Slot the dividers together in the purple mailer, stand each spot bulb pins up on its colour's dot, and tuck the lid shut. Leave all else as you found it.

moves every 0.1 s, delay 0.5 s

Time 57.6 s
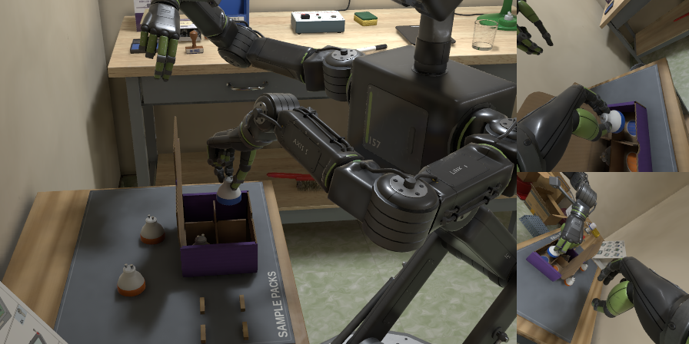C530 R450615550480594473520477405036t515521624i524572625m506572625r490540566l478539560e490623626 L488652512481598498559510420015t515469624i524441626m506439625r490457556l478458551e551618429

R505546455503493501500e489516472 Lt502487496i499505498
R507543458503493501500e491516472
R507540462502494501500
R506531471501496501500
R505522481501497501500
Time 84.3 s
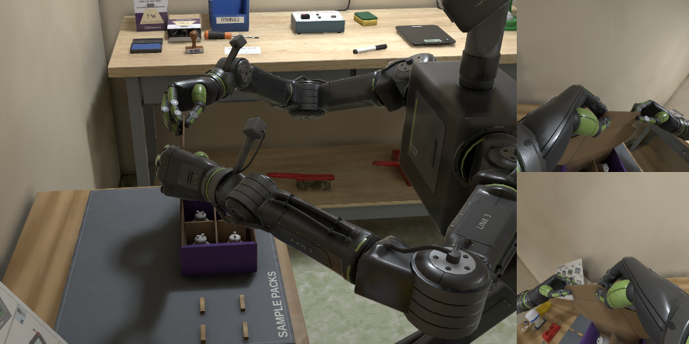C530 R466624516503534406406469486000t516541624i520554625m505552624r488550621l472550609e533654612 L470623483485533593595531504000t516460623i521446625m505448625r488450621l473450609e558622392

R508505502502499521500 L509504502494502521500
R507506502502499521500 L508506502494501520500
R506508502502499521500t497517493i501483493m500499499 L507507503494501520500e504539522
R505509501502499521500 L506509502494501521500t496484493i500517493m500502499r500501500e503537524
R504510501502500522500 L505510502493501521500e503535526
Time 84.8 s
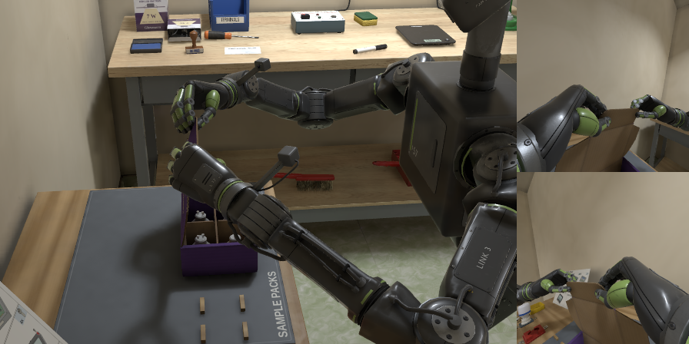C530 R471625517493534406426435482000t517541624i519555626m504551624r488550621l472550609e539662613 L475624484476535591576565496000t518459623i521445626m505450624r488451621l473450609e561645393

R504510501502500522500t494516493 L504511502493501520500e503532528
R504510501502500521500 L505511502494500520500e503527527
R503510501502500519500i498485494m500499500 L504511503495500518500m500505497r501502499e503521523
R503508501502500515500 L504510502495501515500
R501505501501500509500 L502506502497501508500
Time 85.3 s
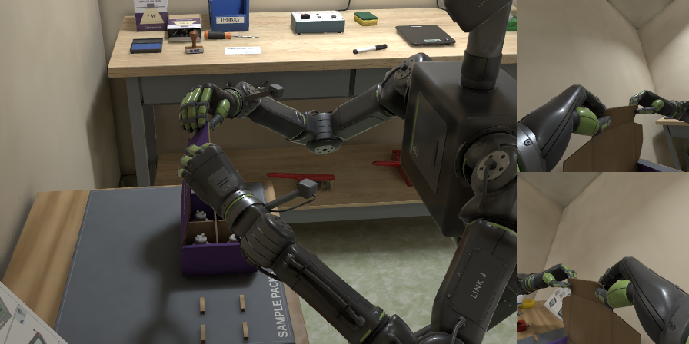C530 R475628517481532407458412478000t519542623i521556626m504551624r488550621l472550609e543675604 L479626484463532588545588487000t518458623i520444626m504449624r488452621l473450609e563667404

hold
Lt497483493i499514494m501505498
L501502501
L501499500500500500500
hold
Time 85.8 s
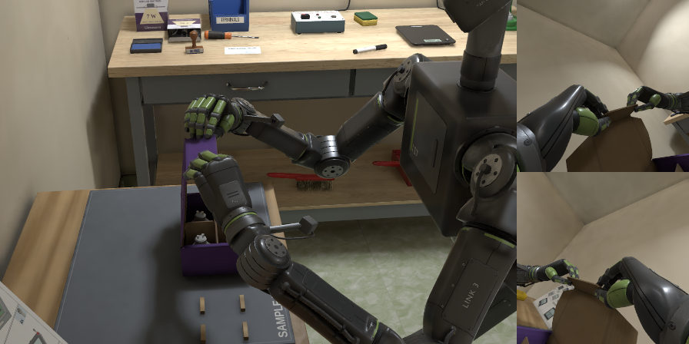C530 R477633517470526408491403476000t517540624i522554626m504552625r488550621l472550609e547685592 L480631484453525584513597478000t517459624i521445626m504448625r488451621l473450609e565680417

hold
Rt495518492m500497499r500499500
Rt495516493i498487495m500498499 Lt496484493i498512495m500504498
Rt497507498i499494498m500499500 Lt498493497i499505498m500502499r500502499
R501499500t500499500i500501500m500501500r500501500 Lt500501500i500499500m500499500r500499500
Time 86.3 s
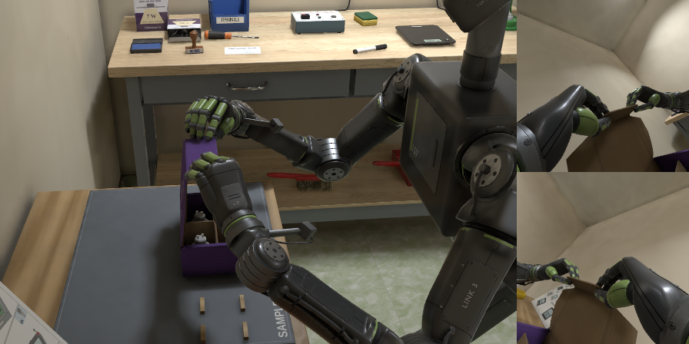C530 R477634517469525408494403476000t517540624i522554626m504552625r488550621l472550609e548685591 L480631484452524584510597478000t517460624i522446625m505448625r488451621l473450609e565681418

Rt500497500i501503500m500503500r500503500l500503500 Lt500503500i501497500m500497500r500497500l500497500
R501500499t500496500i501504500m500505500r500505500l499505500 Lt500504500i501496500m500496500r500495500l500495500
Rt499487500i500513499m500511500r500514500l499516500 Lt499513500i500488499m500489500r500485500l500482500
Rt499489500i500513499m500512500r500511500l500513500 Lt499511500i500488499m500487499r500488500l499485500
Ri499511498r500510500l500510500 Li499489499m500490500r500491500l500491500
Ri499506499r500506501l501507500 Li498494499r500494500l500494500
Ri498502499 Li498498500
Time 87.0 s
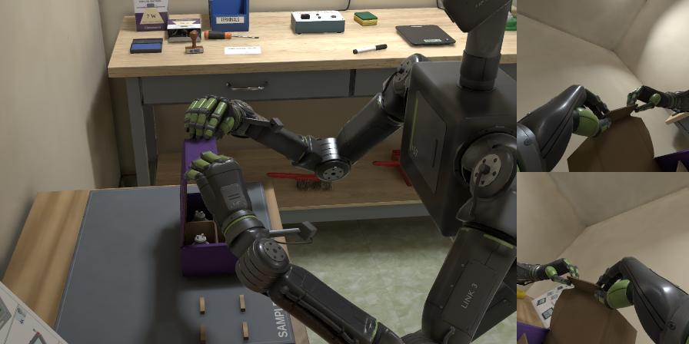C530 R476633517469525408494403475003t517538624i522557626m504554625r488551621l472552609e547685591 L480631484451524584510597478003t517462624i522442626m504445625r488449622l473449609e565681418

Ri499500500l501503500 Li499503501
Rt499500500i499498500r500501500 Li500505501
Ri500496500
R500496505500500496500i500496500 L501497496501500495500i500504500
R498492512499499490500i501496501 L501495490502500489500t499500500i500504499
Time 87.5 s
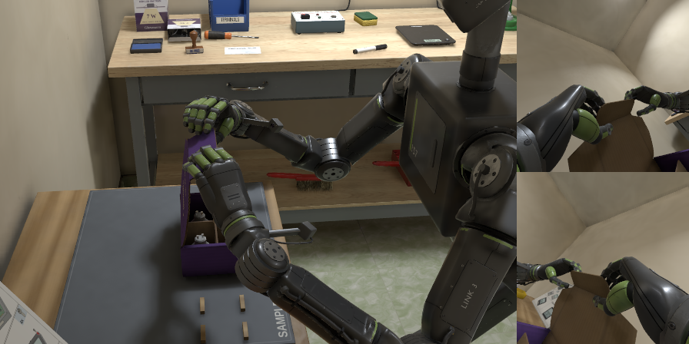C530 R476634517469525408494403475029t516527624i521573624m504567625r488566621l472568609e547685591 L480631484452525584510597478028t516473624i521428624m504432625r488434621l472432609e565681418

R497488517499499485500i501496501 L501492484504500485500
R497487518499499482500 L502489480505500483500
R497488519500500482500i500499500 L502489480503499482500
R497490520502502481500 L500491481501497482500
R495495516506505479500 L497496483498495479500i500499500e509452460
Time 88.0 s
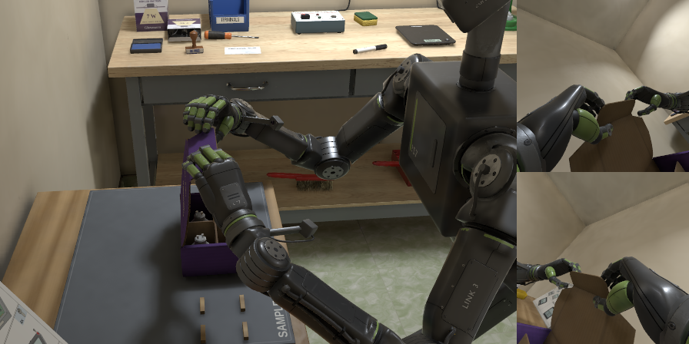C530 R476633518471527408490404475027t515526624i520570624m504567625r487568622l472570609e547685592 L480631483453526584515596479027t516474624i521432626m504432625r488432622l472430609e565680417

R493499512509509478500 L494500485495493475500
R491502510510511476500 L492502485495491474500
R490504510509512475500 L491504485497490474500
R490504510508513476500 L490505485498488474500
R489504509507514476500 L490505486499487474500
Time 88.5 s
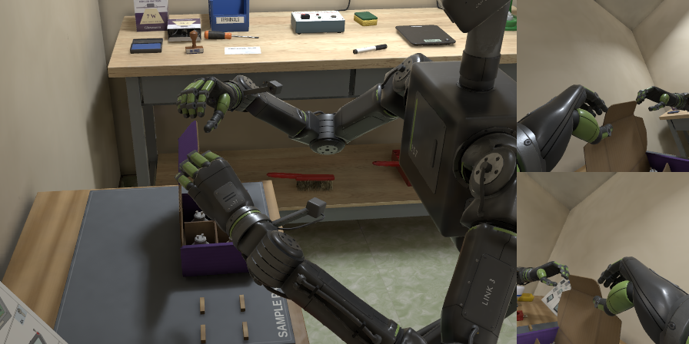C530 R474628528480536409458413475026t515526624i521567625m504567625r487568622l472570609e546675607 L480627473461536585547587484026t515474624i521434625m504432625r488432622l472430609e569668401

R489504509506515475500 L491504488500485474500
R489504509504515475500 L492504490500484475500
R490504507503516476500 L493504493500483477500
R491505506503516477500 L494505495501482477500
R493506502502513481500 L496506498501485481500
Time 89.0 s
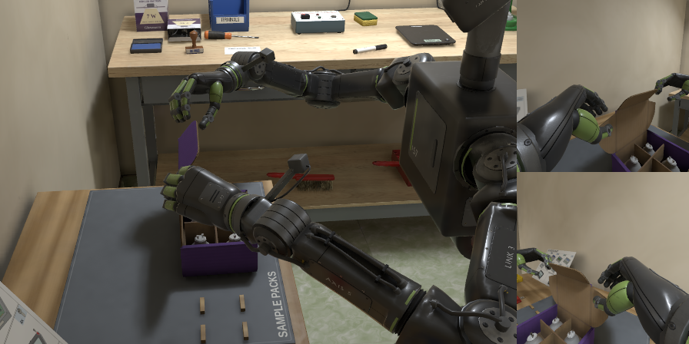C530 R469631534483560422420445476026t515526624i521567625m504567625r487568622l472570609e544652625 L475630464470559575584553491026t515474624i521433625m504432625r488432622l472430609e571637386

R495507498501510485500 L498505502501489486500
R498505497500506491500 L499504503500493492500
R500502499500502497500
hold
hold
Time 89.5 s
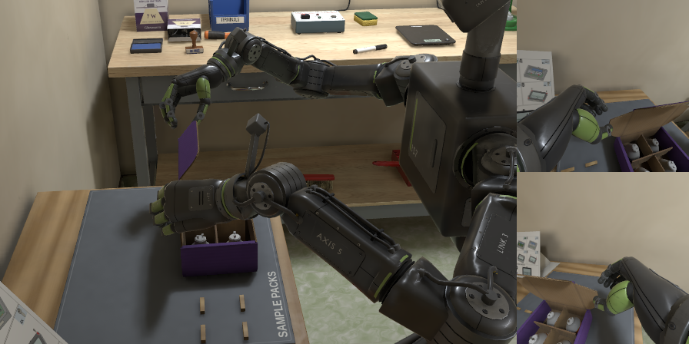C530 R463635539491571430401487500026t515526624i521567625m504567625r487568622l472570609e537644622 L471634460478570568597512520026t515474624i521433625m504432625r488432622l472430609e565629388

hold
hold
R500503495t500504500i500496500m500496500r500496500l500495500 L501503505t500496500i500503500m500504500r500504500l500505500
R500508491500499501500 L501507510500500501500
R500511489500499502500t500501500i500499500m500499500 L501509513i500503500m500504500
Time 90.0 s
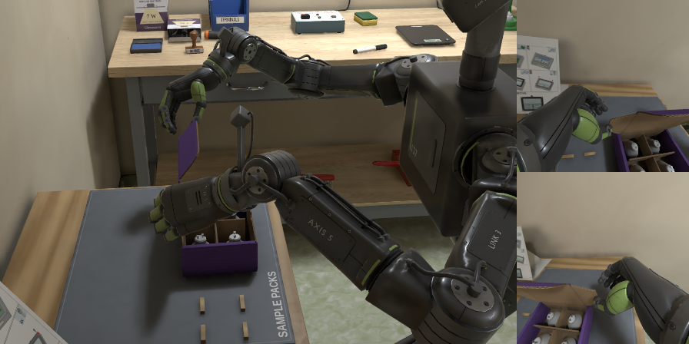C530 R462637538494572431400499507026t515526624i521567625m504567625r487568622l472570609e533642619 L470636460479572566596502528026t515474624i521433625m504432625r488432622l472430609e561628390

R501510489t501505499i500497499m500499500l500499500 L500509512500500502500i500499500m499500500
R501510489500500501500t500501500i500499500 L500508511t501492498i500503499m500501499
R501508490500500501500t500505499i500497499r500495500l500496500 L501507510t500499500i500499500m499500500r500504500l500504500
R501504494t500501501i500497501m500496501l500495500 L501503506t501494499i500503500m500502500
Rt500502501r500495500l500494500 L501500502500499501500t499500501i500502501m500503501r500505500l500506500
Rt500502501i500497501m500495500r500495500l500494500 L501499500m500504501r500505500l500506500
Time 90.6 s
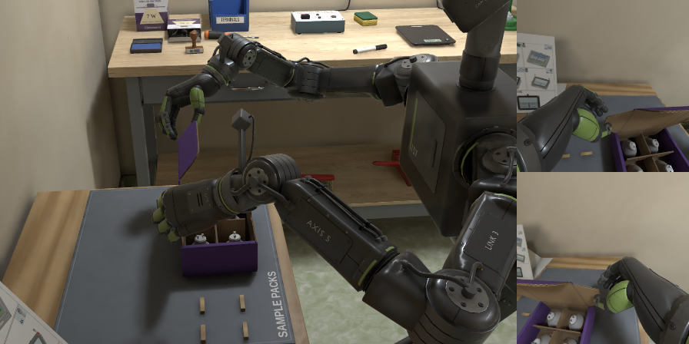C530 R461640535494572431400497506020t515530624i521564625m504564625r488564622l472565609e533644618 L470639463479572566596503528020t515470624i521436625m504436625r488436622l472435610e560629391

Rt500504500i500494499m500494499r500495500l500494500 L501499500500500500500t499499501i500503500m500504500r500505500l500506500
Rt500505500i500493500m500494500r500495500l501494500 Lt500497501i500505500m500505500r500505500l501506500
Rt500505500i500494500m500495500r500495500 Lt500496500m500506499r500505500
Rt500505500i500495500m500495500 Lt500495500i500504500m500505500r500504500
Rt500504499i500497499m500498499r500495500l500497500 Lt500495500i500505500m500499500
